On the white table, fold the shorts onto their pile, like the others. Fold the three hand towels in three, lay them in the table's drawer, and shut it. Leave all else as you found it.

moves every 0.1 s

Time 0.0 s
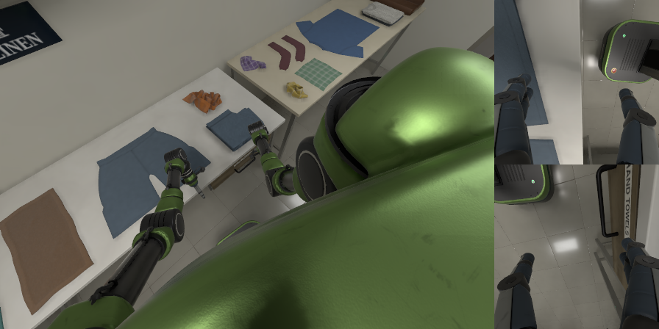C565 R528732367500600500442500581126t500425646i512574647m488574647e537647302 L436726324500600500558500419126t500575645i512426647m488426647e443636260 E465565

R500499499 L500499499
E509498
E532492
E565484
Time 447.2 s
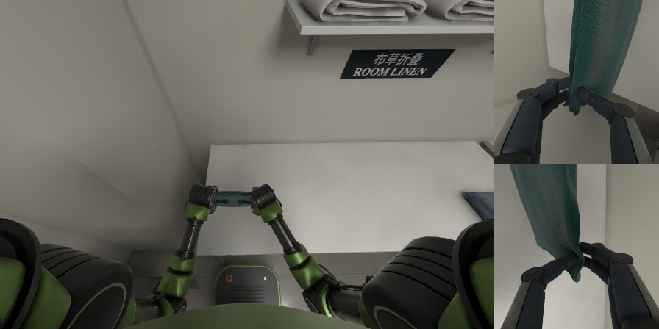C555 R517690339497571571502429571000t500495641i512510645m488510645e563654239 L465690340498571570498570429005t500508641i512486646m488484646e449654230 E500555

B497488500
B497484500
B496481501
B495478501
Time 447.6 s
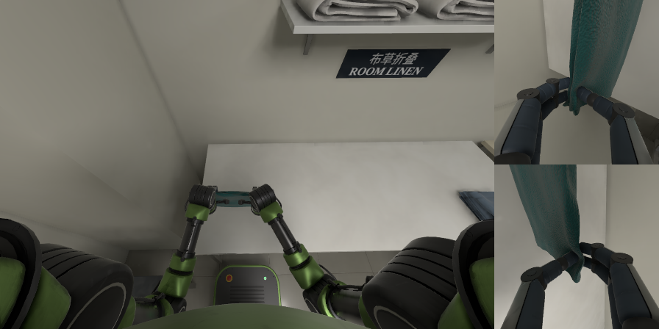C555 R517690339497571571502429571000t500495641i512510645m488510645e563654239 L465690340498571570498570429005t500508641i512486646m488484646e448654230 E500555

B495475501
B494472500
B494469500
B493466501
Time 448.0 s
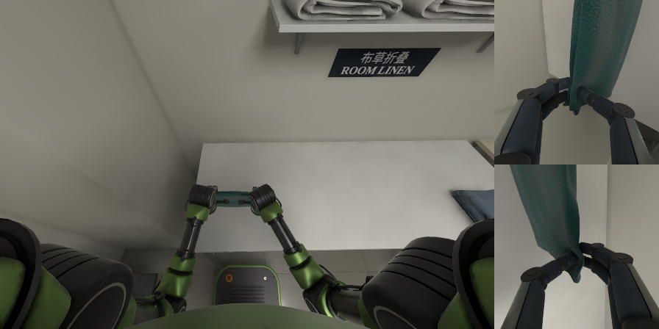C555 R517690339497571571502429571000t500495641i512510645m488510645e563654239 L465690340498571570498570429005t500508641i512486646m488484646e448654230 E500555

B492462501
B491459501
B491456501
B490454501
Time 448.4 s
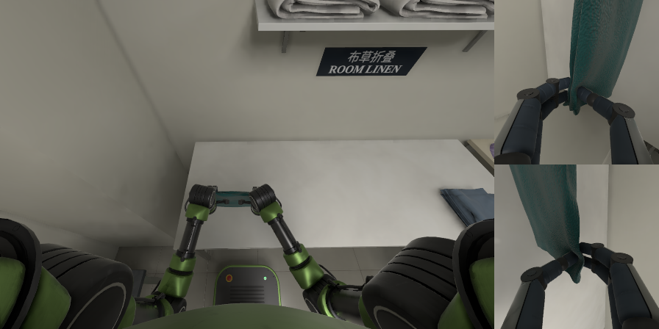C555 R517690339497571571502429571000t500495641i512510645m488510645e563654239 L465690340498571570498570429005t500508641i512486646m488484646e448654230 E500555

B489451501
B489449501
B489446501
B488444501
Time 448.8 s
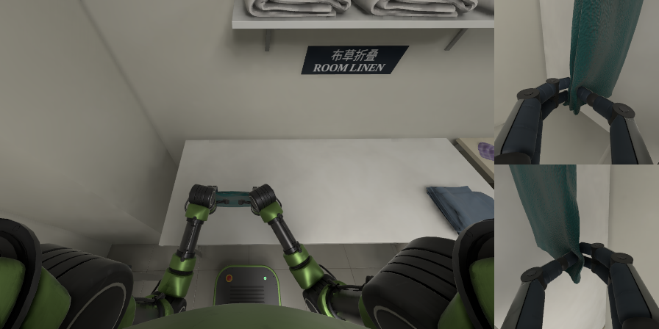C555 R517690339497571571502429571000t500495641i512510645m488510645e563654239 L465690340498571570498570429005t500508641i512486646m488484646e448654230 E500555

B488441501
B487439501
B487437501
B486435501
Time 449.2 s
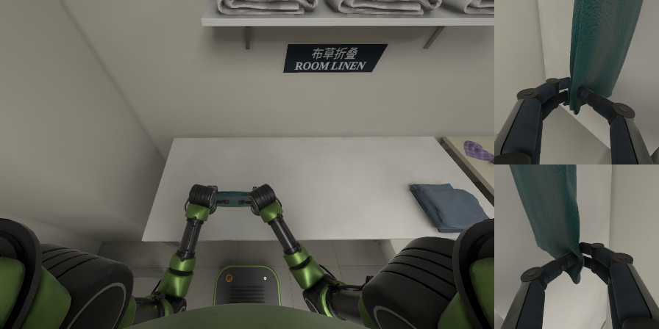C555 R517690339497571571502429571000t500495641i512510645m488510645e563654239 L465690340498571570498570429005t500508641i512486646m488484646e448654230 E500555

B486433501
B486431502
B486430502
B485429502
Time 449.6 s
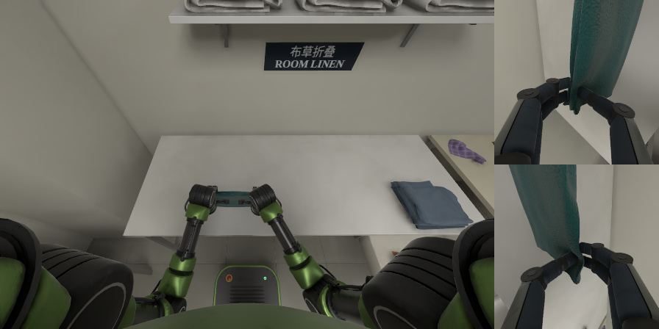C555 R517690339497571571502429571000t500495641i512510645m488510645e563654240 L465690340498571570498570429005t500508641i512486646m488484646e448654230 E500555

B484428501
B484426501
B485425501
B485424502
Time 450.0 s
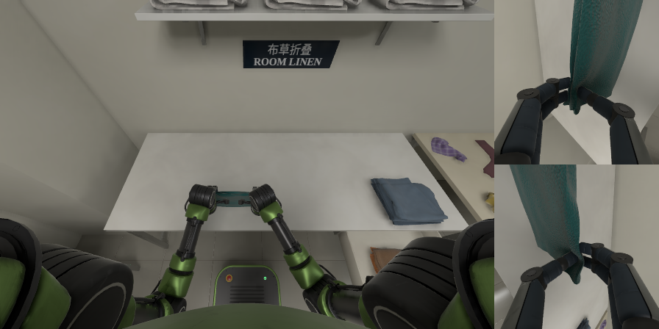C555 R517690339497571571502429571000t500495641i512510645m488510645e563654240 L465690340498571570498570429005t500508641i512486646m488484646e448654230 E500555

B484424502
B483423502
B484423501
B484423501
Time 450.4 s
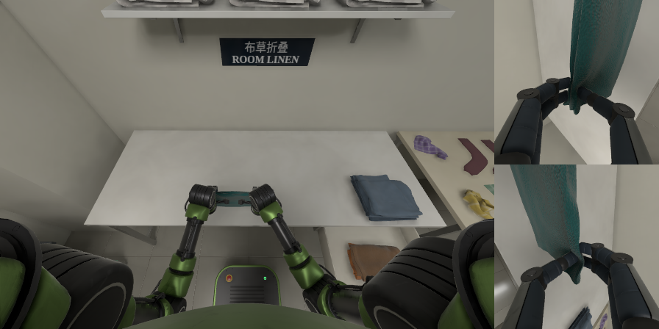C555 R517690339497571571502429571000t500495641i512510645m488510645e563654239 L465690340498571570498570429005t500508641i512486646m488484646e448654230 E500555

B484423501
B483423502
B484423502
B484423502
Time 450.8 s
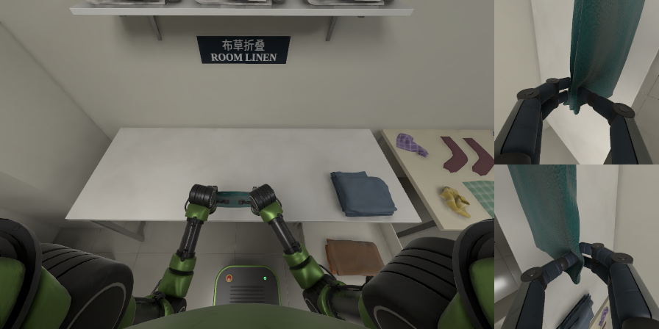C555 R516690339497571571502429571000t500495641i512510645m488510645e563654239 L465690340498571570498570429005t500508641i512486646m488484646e448654230 E500555

B484423501
B484424501
B484425502
B485426502
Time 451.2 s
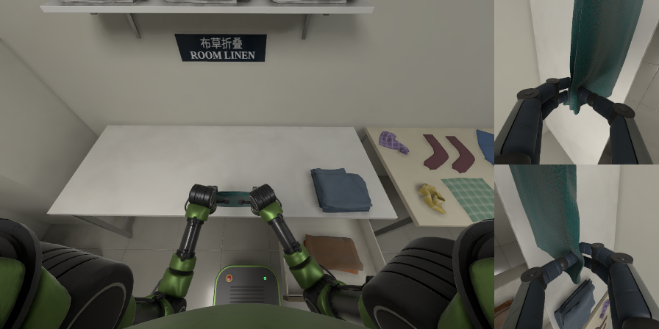C555 R516690339497571571502429571000t500495641i512510645m488510645e562654239 L465690340498571570498570429005t500508641i512486646m488484646e448654230 E500555

B485428502
B485429501
B485430501
B486431501
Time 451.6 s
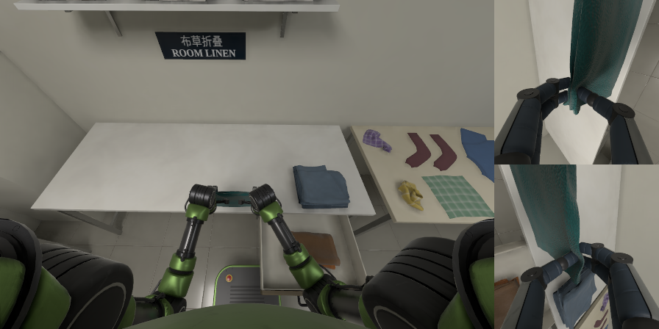C555 R517690339497571571502429571000t500495641i512510645m488510645e563654239 L465690340498571570498570429005t500508641i512486646m488484646e448654230 E500555

B486433502
B486435502
B486437501
B487439501
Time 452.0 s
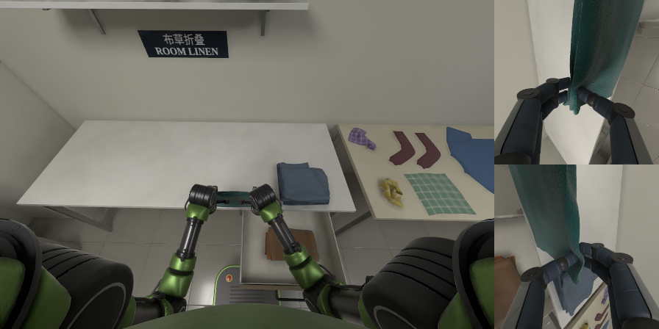C555 R516690339497571571502429571000t500495641i512510645m488510645e562654239 L465690340498571570498570429005t500508641i512486646m488484646e447654230 E500555

B488441501
B488443501
B489446501
B489448501
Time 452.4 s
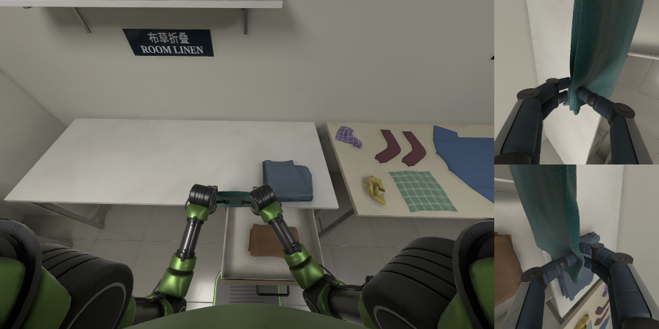C555 R516690339497571571502429571000t500495641i512510645m488510645e562654240 L465690340498571570498570429005t500508641i512486646m488484646e448654230 E500555

B490451501
B490453501
B491456501
B491459501
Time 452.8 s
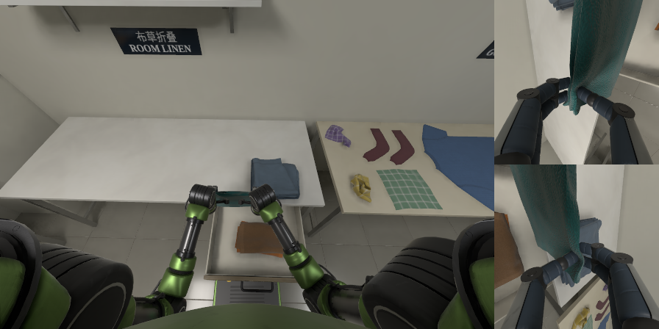C555 R516690339497571571502429571000t500495641i512510645m488510645e562654240 L465690340498571570498570429005t500508641i512486646m488484646e448654230 E500555

B492463501
B493466501
B494468500
B494471500
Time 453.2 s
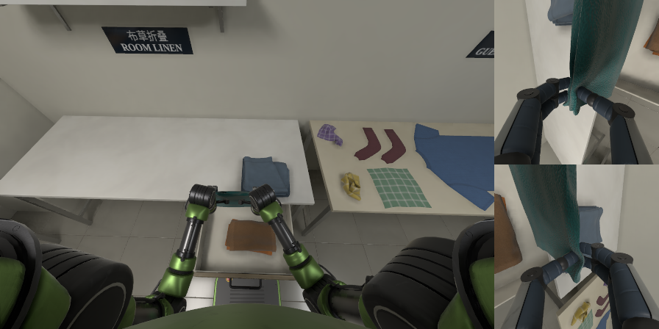C555 R516690339497571571502429571000t500495641i512510645m488510645e562654240 L465690340498571570498570429005t500508641i512486646m488484646e448654230 E500555

B494474500
B495478501
B496481501
B497485501
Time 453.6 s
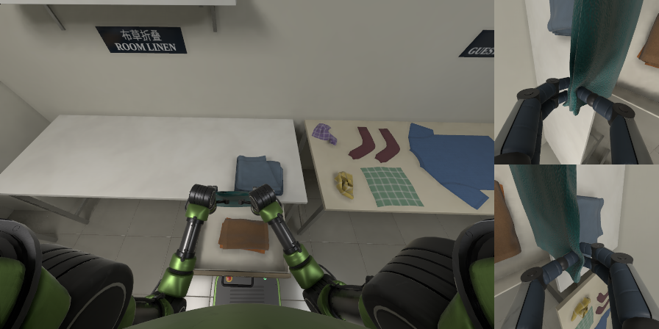C555 R516690339497571571502429571000t500495641i512510645m488510645e562654240 L464690340498571570498570429005t500508641i512486646m488484646e447654230 E500555

B497488500
B498491500
B499495500
hold
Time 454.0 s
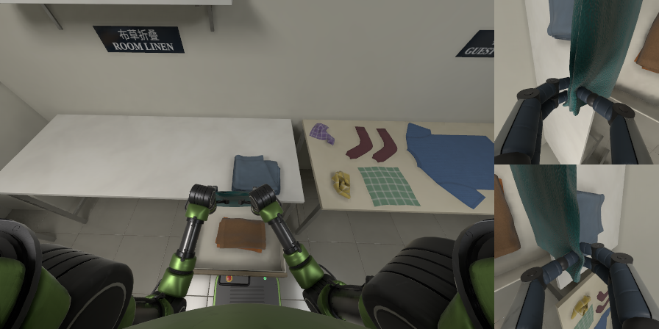C555 R516690339497571571502429571000t500495641i512510645m488510645e562654240 L465690340498571570498570429005t500508641i512486646m488484646e447654230 E500555

hold
R499499499 L499500499
R499499499500500500500
hold
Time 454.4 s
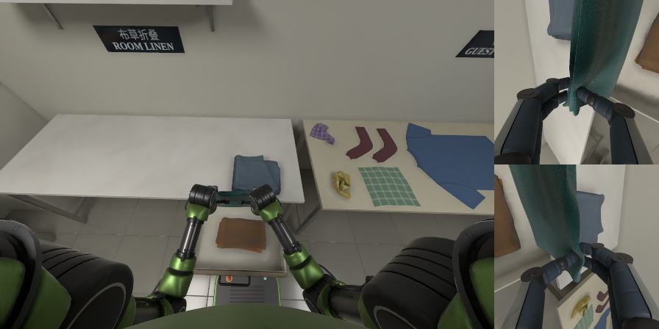C555 R517690339497571571502429571000t500495641i512510645m488510645e563654239 L465690340498571570498570429005t500508641i512486646m488484646e448654230 E500555

hold
hold
hold
hold
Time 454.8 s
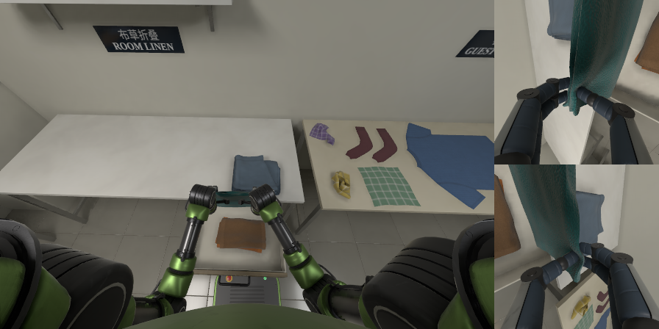C555 R516690339497571571502429571000t500495641i512510645m488510645e562654240 L465690340498571570498570429005t500508641i512486646m488484646e448654230 E500555

hold
L499499499
hold
hold
R504503498 L503502499
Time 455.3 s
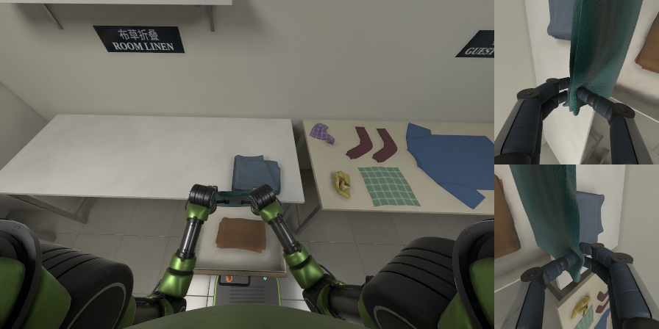C555 R516690339497571571502429571000t500495641i512510645m488510645e562654240 L465690340498571570498570429005t500508641i512486646m488484646e448654230 E500555

R507507497500501499500 L507506498500501500500
R512513496499501499500 L513512498499501499500
R516518496499502498500 L517518498
R519524496498502498500 L520525498498502498500
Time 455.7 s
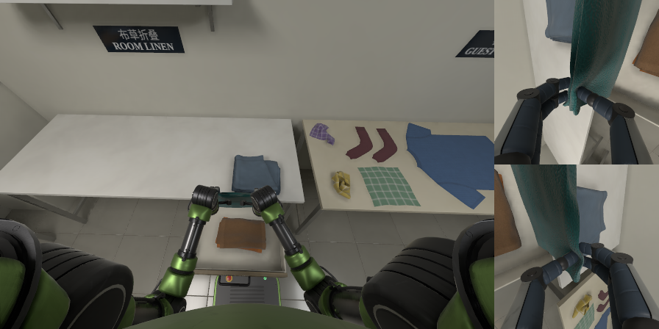C555 R519693339498571570502430571000t500495641i512510645m488510645e563654238 L468693340499572570498570428005t500508641i512486646m488484646e448654231 E500555

R519530496498502497500 L521531498498502498500
R515535497498502498500 L517536499498502498500
R509539499498502498500 L511539500498502498500
R505540503498501499500 L505541502
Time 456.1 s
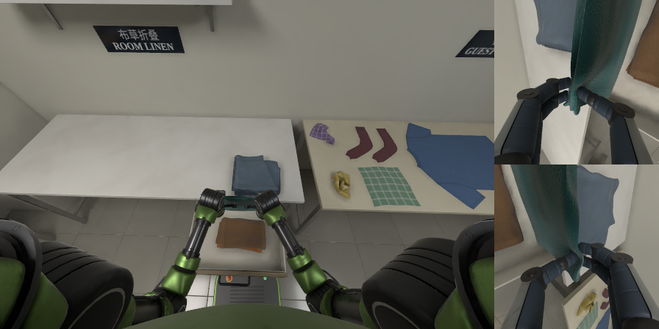C555 R524704338501573569502431573000t500495641i512510645m488510645e564654236 L473704340501573568498568427005t500508641i512486646m488484646e447654232 E500555

R502541505498501499500 L502541505498501499500
R501541507498500500500 L501541507
R500541507498500500500 L501541508498500500500
R500541505498500500500 L500541505498500500500
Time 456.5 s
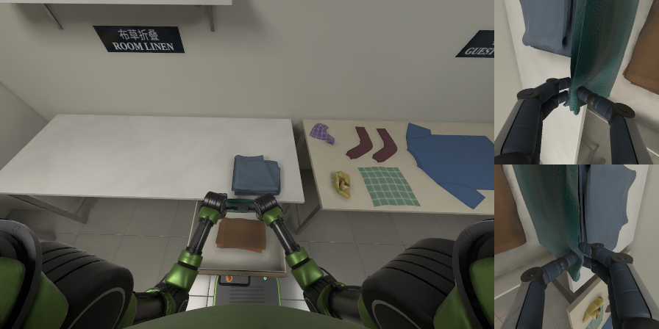C555 R525717340502574567502433574000t500495641i512510645m488510645e562654239 L474717342502574567498567426005t500508641i512486646m488484646e449654235 E500555

R500540501498500500500 L500541501498500500500
R501539492498500500500 L500539491498500500500
R500536483498500500500 L500536482498500500500
R500534476498500500500 L499533476498500500500
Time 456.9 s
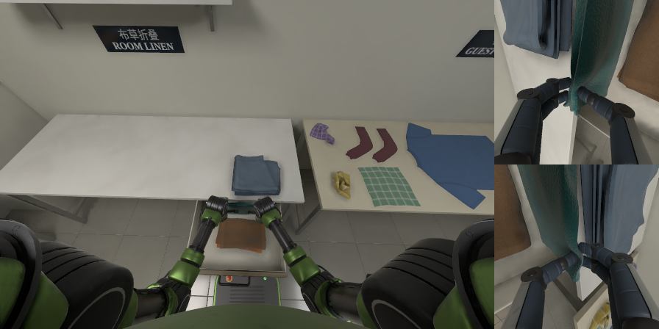C555 R525729339502576565502435576000t500495641i512510645m488510645e561654241 L474729341502576565498565424005t500508641i512486646m488484646e449654237 E500555

R499533473498500500500 L499533472
R499532472498500500500 L499533471498500500500
R500532471498500501500 L499532471
R500532471498500501500 L499532472498500500500
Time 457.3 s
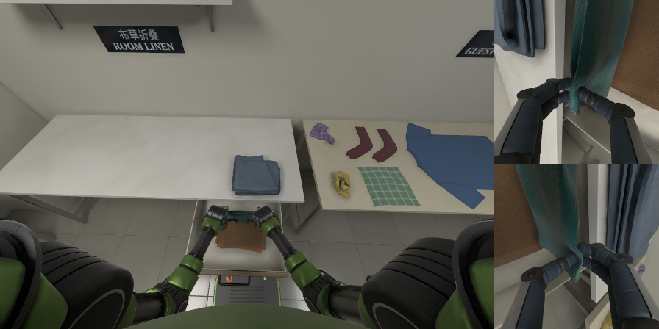C555 R524740331503577564502436577000t500495641i512510645m488510645e563654239 L474740333502577564497564423005t500508641i512486646m488484646e448654234 E500555

R500532470498500501500 L499531471498500500500
R499531470498500500500 L499531470498500500500
R499531469 L499530469498500500500
R499530469498500500500 L499530468
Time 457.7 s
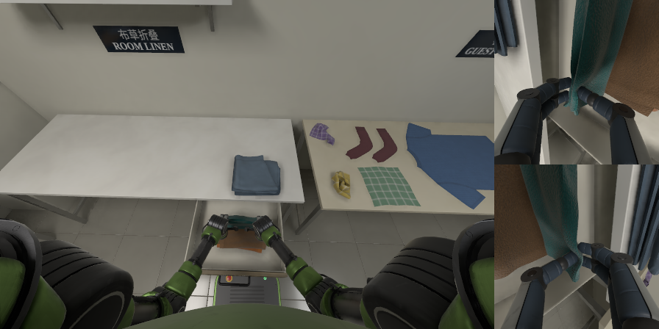C555 R524750322502578562502438578000t500495641i512510645m488510645e564654237 L473750324502578562497562422005t500508641i512486646m488484646e447654232 E500555

R500530469 L499530468498500499500
R500529468 L499529468
R499528468499499500500 L499528468
R499525468 L499524469499500500500
